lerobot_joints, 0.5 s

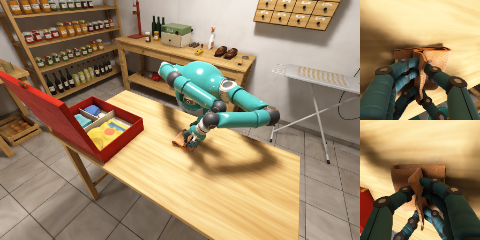R joints 147 -4 -95 52 114 -104 -7, 412 167 45, 7 -43 -90, 4 90 -43, 1, tips 0 -12 145, 12 6 146, -12 7 146. L joints 106 82 -65 109 -63 74 -38, 485 168 46, -7 -44 -90, 5 -90 44, 3, tips 0 12 145, 12 -9 146, -12 -8 146. Torso joints 327. Base. Camera 1073 424 714, -69 -37 -63, -51 86 5
{"right_j1.pos": 147.5, "right_j2.pos": -4.4, "right_j3.pos": -95.1, "right_j4.pos": 51.8, "right_j5.pos": 113.6, "right_j6.pos": -104.1, "right_j7.pos": -6.8, "right_grip.pos": 1, "right_thumb_x.pos": 0.0, "right_thumb_y.pos": -11.8, "right_thumb_z.pos": 145.2, "right_index_x.pos": 11.5, "right_index_y.pos": 6.4, "right_index_z.pos": 145.6, "right_middle_x.pos": -11.5, "right_middle_y.pos": 6.8, "right_middle_z.pos": 146.1, "left_j1.pos": 105.7, "left_j2.pos": 82.4, "left_j3.pos": -64.5, "left_j4.pos": 109.0, "left_j5.pos": -62.6, "left_j6.pos": 74.3, "left_j7.pos": -38.2, "left_grip.pos": 3, "left_thumb_x.pos": 0.0, "left_thumb_y.pos": 12.3, "left_thumb_z.pos": 145.5, "left_index_x.pos": 11.5, "left_index_y.pos": -8.7, "left_index_z.pos": 145.7, "left_middle_x.pos": -11.5, "left_middle_y.pos": -7.7, "left_middle_z.pos": 145.9, "t1.pos": 326.5, "forward.pos": 0.0, "left.pos": 0.0, "turn_left.pos": 0.0}

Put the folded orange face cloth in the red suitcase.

{"right_j1.pos": 147.5, "right_j2.pos": -5.3, "right_j3.pos": -94.9, "right_j4.pos": 50.5, "right_j5.pos": 113.3, "right_j6.pos": -104.0, "right_j7.pos": -7.1, "right_grip.pos": 23, "right_thumb_x.pos": 0.0, "right_thumb_y.pos": -23.7, "right_thumb_z.pos": 145.1, "right_index_x.pos": 11.5, "right_index_y.pos": 22.8, "right_index_z.pos": 146.4, "right_middle_x.pos": -11.5, "right_middle_y.pos": 21.9, "right_middle_z.pos": 146.3, "left_j1.pos": 105.6, "left_j2.pos": 82.5, "left_j3.pos": -64.6, "left_j4.pos": 108.4, "left_j5.pos": -62.7, "left_j6.pos": 75.2, "left_j7.pos": -39.0, "left_grip.pos": 23, "left_thumb_x.pos": 0.0, "left_thumb_y.pos": 24.2, "left_thumb_z.pos": 145.9, "left_index_x.pos": 11.5, "left_index_y.pos": -22.4, "left_index_z.pos": 147.0, "left_middle_x.pos": -11.5, "left_middle_y.pos": -21.9, "left_middle_z.pos": 146.6, "t1.pos": 326.5, "forward.pos": 0.0, "left.pos": -0.1, "turn_left.pos": 0.0}
